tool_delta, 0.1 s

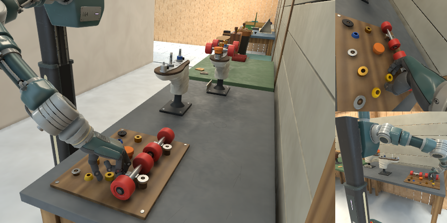R -134 424 546, 1 100 0, 92 -1 39, 32, tips 15 23 125, 24 70 125, 6 70 125, -10 40 66, -21 39 60. Base. Camera 1199, 2 40 92, 100 -5 0

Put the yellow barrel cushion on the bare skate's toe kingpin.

R500500500500500500490t500506500i500495500m500495500r500500500l500500500 B500500500
